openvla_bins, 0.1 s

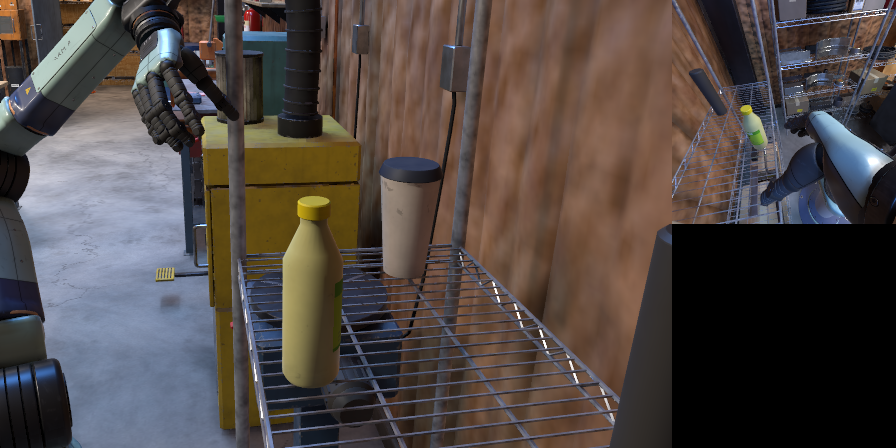R -152 -128 780, 61 78 13, -23 33 -91, 96, tips 15 -12 123, 21 106 124, 4 106 125, -13 107 122, -28 104 102. Camera 404, 3 -94 -34

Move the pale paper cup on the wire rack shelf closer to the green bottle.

135 134 130 128 120 120 255 128 128 128 128 128 128 128 128 128 128 128 128 128 128 128
